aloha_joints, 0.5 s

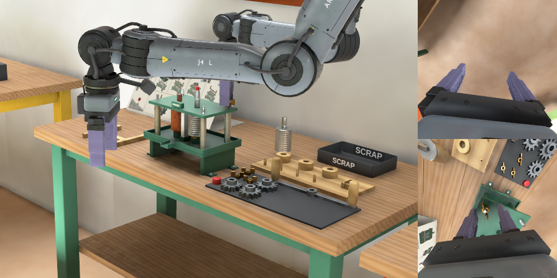R joints 1 -1 45 94 -15 -94 -25, 334 -506 201, 0 0 -100, 10 99 0, 46. L joints 20 -4 -12 76 4 -96 9, 536 139 243, 0 0 -100, 0 100 0, 94. Torso joints 706. Camera 230 1414 673, 8 -95 -29, -100 -9 2
[0.343, -0.071, -0.217, 1.329, 0.073, -1.680, 0.156, 1.00, 0.015, -0.014, 0.793, 1.648, -0.263, -1.649, -0.428, 0.49, 0.706]

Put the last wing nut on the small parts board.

[0.343, -0.071, -0.218, 1.329, 0.073, -1.679, 0.156, 1.00, 0.000, -0.011, 0.770, 1.639, -0.102, -1.630, -0.203, 0.06, 0.706]
